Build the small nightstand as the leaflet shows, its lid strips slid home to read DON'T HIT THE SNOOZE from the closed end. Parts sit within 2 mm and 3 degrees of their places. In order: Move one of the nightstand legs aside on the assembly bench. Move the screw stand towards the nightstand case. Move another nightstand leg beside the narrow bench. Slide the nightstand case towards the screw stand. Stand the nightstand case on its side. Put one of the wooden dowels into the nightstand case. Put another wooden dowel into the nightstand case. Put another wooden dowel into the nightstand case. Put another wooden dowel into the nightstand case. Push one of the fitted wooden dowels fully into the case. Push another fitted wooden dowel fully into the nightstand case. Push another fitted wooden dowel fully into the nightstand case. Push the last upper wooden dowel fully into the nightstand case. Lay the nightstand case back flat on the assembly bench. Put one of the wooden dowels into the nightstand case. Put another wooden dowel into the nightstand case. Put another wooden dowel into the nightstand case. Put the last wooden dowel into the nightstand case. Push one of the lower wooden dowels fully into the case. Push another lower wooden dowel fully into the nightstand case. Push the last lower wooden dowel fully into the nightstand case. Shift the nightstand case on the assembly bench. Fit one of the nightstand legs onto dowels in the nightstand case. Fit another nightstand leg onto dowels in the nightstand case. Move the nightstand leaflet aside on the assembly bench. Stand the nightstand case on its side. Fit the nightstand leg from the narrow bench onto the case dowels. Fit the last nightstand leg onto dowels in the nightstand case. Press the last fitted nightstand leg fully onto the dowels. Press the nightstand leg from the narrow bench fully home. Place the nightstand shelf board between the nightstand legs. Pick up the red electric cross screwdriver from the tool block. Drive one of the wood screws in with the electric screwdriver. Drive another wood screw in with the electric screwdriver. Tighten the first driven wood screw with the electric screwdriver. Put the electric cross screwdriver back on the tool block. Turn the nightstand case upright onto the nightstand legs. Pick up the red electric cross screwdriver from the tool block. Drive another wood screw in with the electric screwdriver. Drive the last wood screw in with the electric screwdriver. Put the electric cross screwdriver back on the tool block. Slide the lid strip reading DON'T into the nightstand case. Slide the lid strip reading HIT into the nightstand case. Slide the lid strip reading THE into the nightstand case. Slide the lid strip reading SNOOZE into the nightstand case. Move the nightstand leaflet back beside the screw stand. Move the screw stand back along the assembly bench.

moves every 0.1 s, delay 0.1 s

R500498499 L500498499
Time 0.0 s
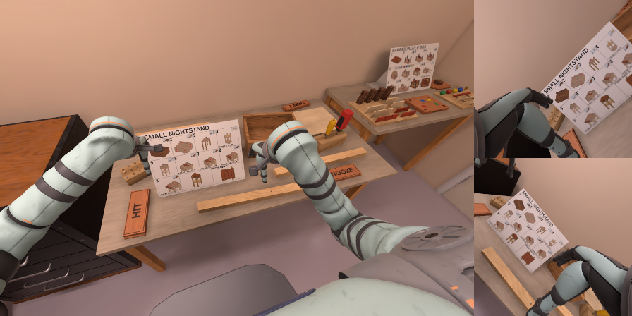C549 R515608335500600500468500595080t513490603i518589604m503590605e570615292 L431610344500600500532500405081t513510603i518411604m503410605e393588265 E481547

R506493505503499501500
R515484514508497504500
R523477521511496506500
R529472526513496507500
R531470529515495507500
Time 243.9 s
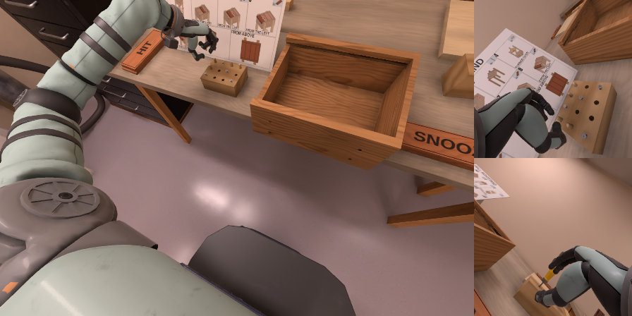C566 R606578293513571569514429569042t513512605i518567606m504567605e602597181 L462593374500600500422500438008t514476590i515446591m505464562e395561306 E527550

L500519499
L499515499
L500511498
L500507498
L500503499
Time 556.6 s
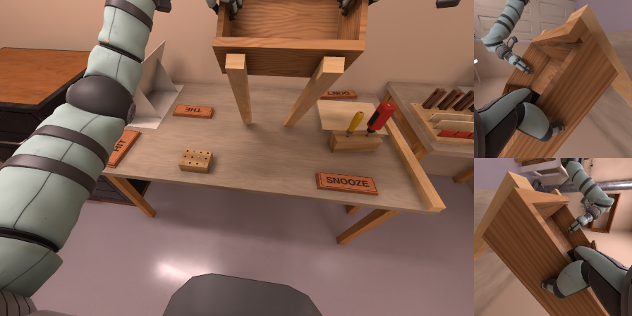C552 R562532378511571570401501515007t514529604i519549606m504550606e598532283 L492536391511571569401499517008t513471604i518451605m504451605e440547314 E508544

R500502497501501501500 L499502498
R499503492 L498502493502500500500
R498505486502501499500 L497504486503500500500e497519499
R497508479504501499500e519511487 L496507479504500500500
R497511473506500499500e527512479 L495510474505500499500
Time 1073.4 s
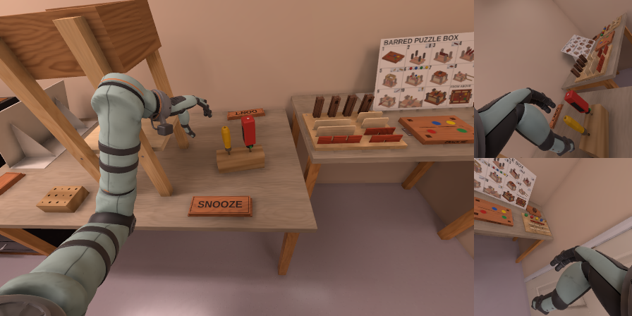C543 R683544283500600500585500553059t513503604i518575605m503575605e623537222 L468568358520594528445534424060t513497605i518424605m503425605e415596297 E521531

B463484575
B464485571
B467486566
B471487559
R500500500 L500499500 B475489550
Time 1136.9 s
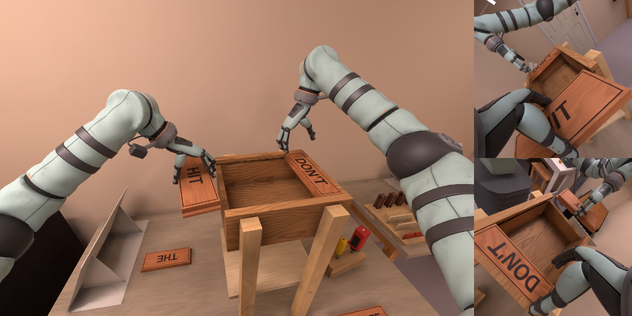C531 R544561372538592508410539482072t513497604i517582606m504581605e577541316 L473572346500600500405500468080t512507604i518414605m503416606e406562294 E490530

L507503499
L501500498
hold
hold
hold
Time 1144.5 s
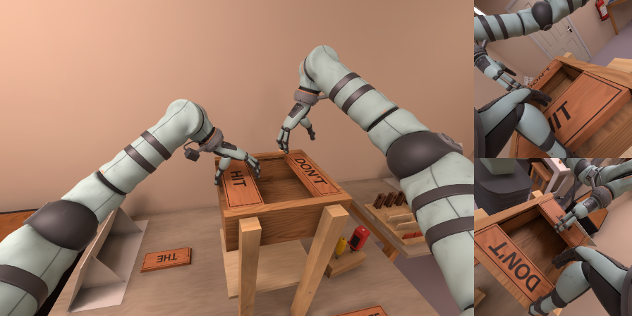C531 R544561372538592508410539482072t513497604i517582606m504581605e576541316 L499575350514599499403514482081t512516600i518406601m503406603e424567299 E490530

L498491498503500483500
L502492499503500485500e501523495
L514495501502500491500e513512500
L527498504
L532499505
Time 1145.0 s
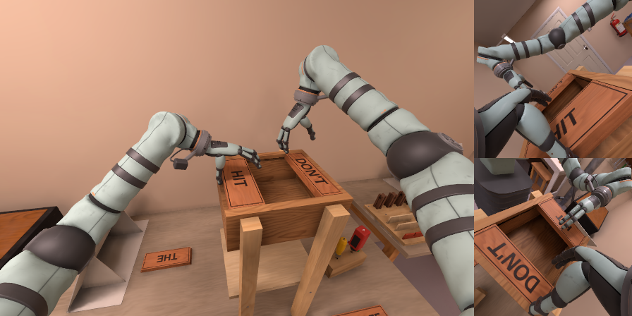C531 R544561372538592508410539482072t513497604i517582606m504581605e577541316 L502572350538593503409537483081t512516600i518406601m503406603e425575298 E490530

L533499504
L532499504t500498501
L531499504
L531499504
L530498504
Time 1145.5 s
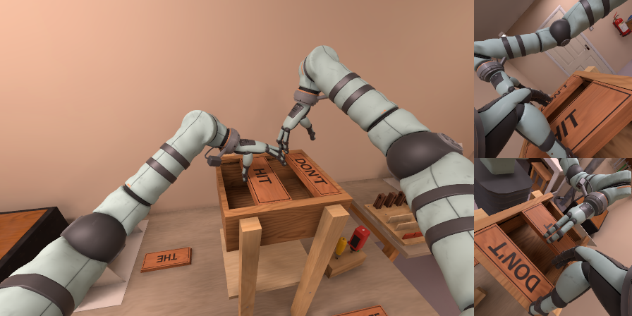C531 R544561372538592508410539482072t513497604i517582606m504581605e577541316 L521572354537593502409537483081t513517600i518406601m503406603e442569300 E490530

L527498503t501497501
L523498502
L515498501t500497501
L508499500
L504498499t500498500e505492501
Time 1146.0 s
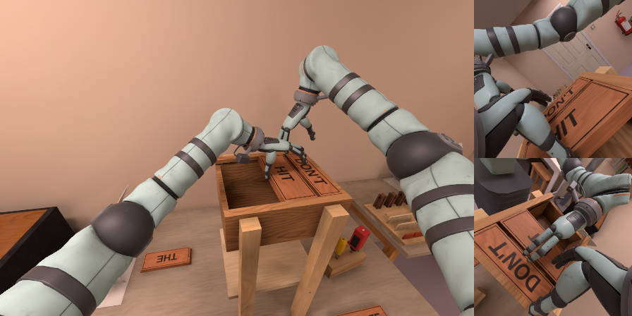C531 R544561372538592508410539482072t513497604i517582606m504581605e576541316 L533572356537593502409537483081t513516601i518406601m503406603e452564299 E490530

L503498499e502492500
hold
hold
L500498498
hold
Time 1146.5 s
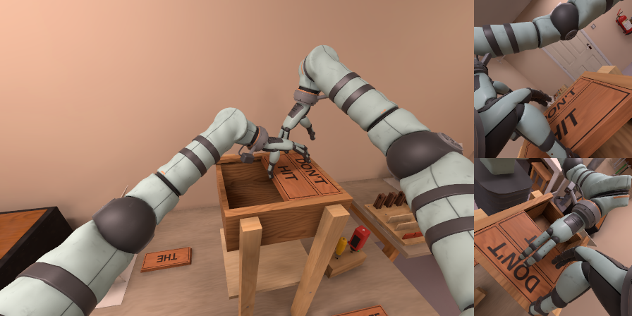C531 R544561372538592508410539482072t513497604i517582606m504581605e577541316 L535572357538593503409538483081t513515600i518406601m503406603e453562300 E490530

hold
hold
hold
Lt499499501
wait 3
Lt500497501
hold
hold
L495496497t500497501
L492490496
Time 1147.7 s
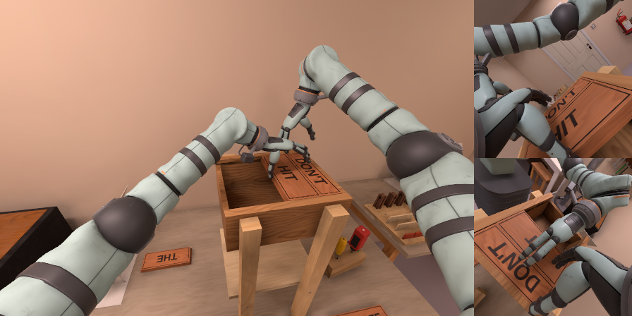C531 R544561372538592508410539482072t513497604i517582606m504581605e576541316 L535572356538593503409537483081t513516600i518406601m503406603e453562300 E490530

L491478497t500499501
L490469497500499499500t500501500
L477470496501496498500
L462477495503493498500t500501499
L451487495503490497500
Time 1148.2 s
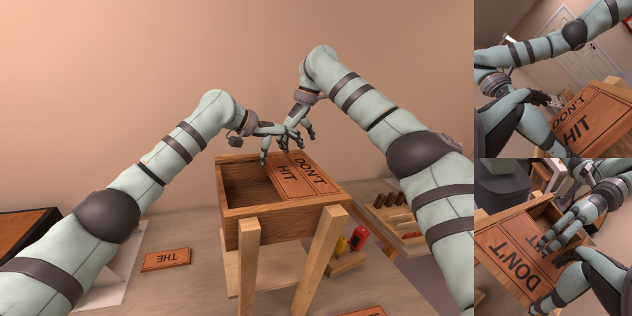C531 R544561372538592508410539482072t513497604i517582606m504581605e576541316 L526560356539592506410539479081t513515601i518406601m503406603e446559301 E490530

L447495496503489496500
L446499496503489496500
L447499495503489497500
L448499495503489497500
L449499496503489497500
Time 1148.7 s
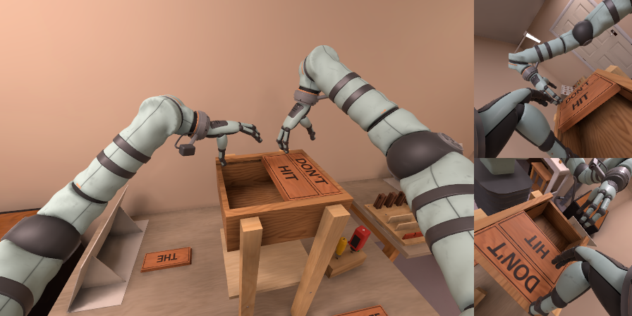C531 R544561372538592508410539482072t513497604i517582606m504581605e577541316 L496558355542588522420547463081t513515600i518406601m503406603e415570296 E490530

L448499496503488497500
L447499496504488497500
L447499496504489497500
L448498496503489497500
L448499496503489497500
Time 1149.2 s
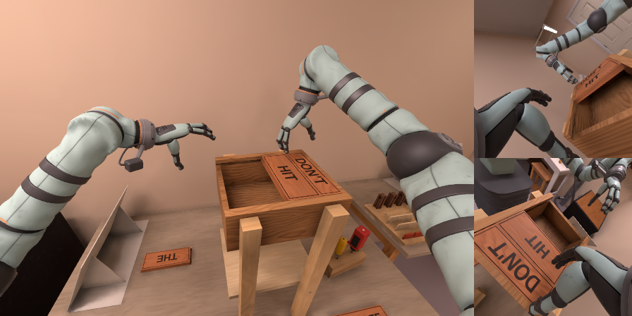C531 R544561372538592508410539482072t513497604i517582606m504581605e577541316 L470558354541584536432554451081t513515600i518406601m503406603e398576286 E490530

L449499496503489497500
L450499496503488497500
L450498497504488497500e481511474
L450498497504489497500
L452499496503489497500
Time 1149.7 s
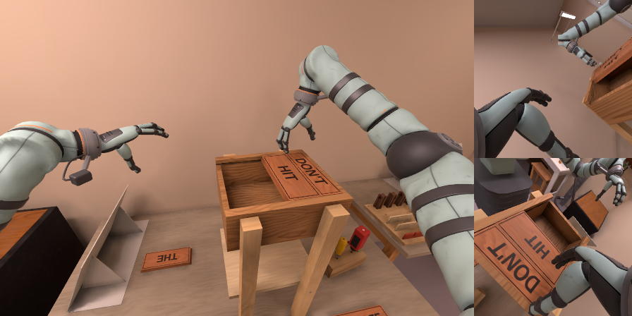C531 R544561372538592508410539482072t513497604i517582606m504581605e577541316 L442557353537578550448562442081t513515600i518406601m503406603e383581271 E490530

L460499497503490497500
L469499498502493498500
L484499498501496499500
L496498499
L501498499
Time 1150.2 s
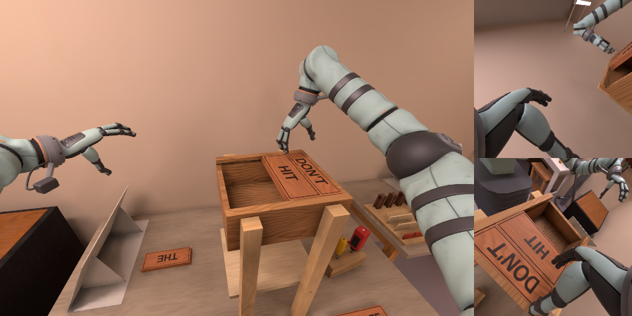C531 R544561372538592508410539482072t513497604i517582606m504581605e577541316 L425558353533575557458566438081t513515600i518406601m503406603e377584261 E490530

hold
hold
hold
L502498499
L503498499
hold
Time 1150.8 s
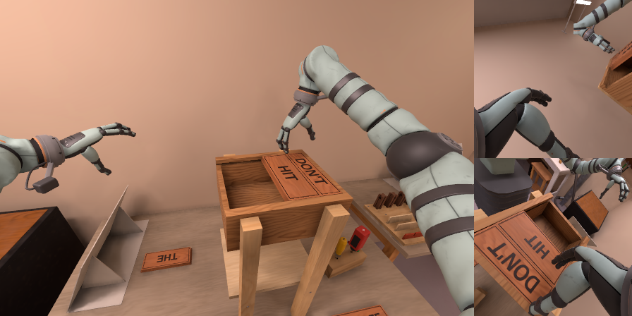C531 R544561372538592508410539482072t513497604i517582606m504581605e577541316 L426557353533575557458566438081t513515600i518406601m503406603e377584261 E490530

hold
hold
B500502501
B501509503
B502518507
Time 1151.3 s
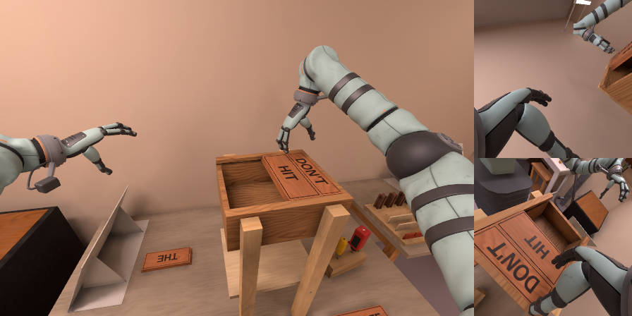C531 R544561372538592508410539482072t513497604i517582606m504581605e575541316 L426557353533575557458566438081t513515600i518406601m503406603e375584261 E490530

B502529512
B502539516
B503547519
B504554521
B504559524
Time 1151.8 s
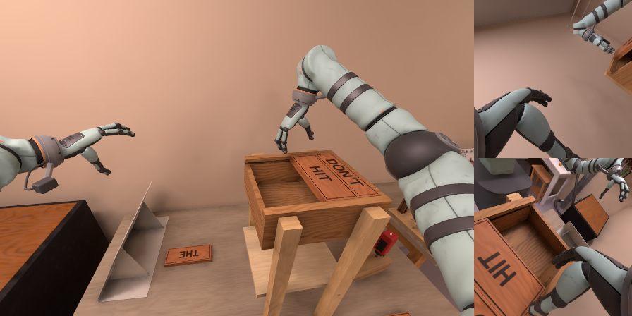C531 R543561372538592508410539482072t513497604i517582606m504581605e579540315 L425557353533575557458566438081t513515600i518406601m503406603e379584262 E490530

B504563526
B504566526
B504567526
B504565527
B503562526
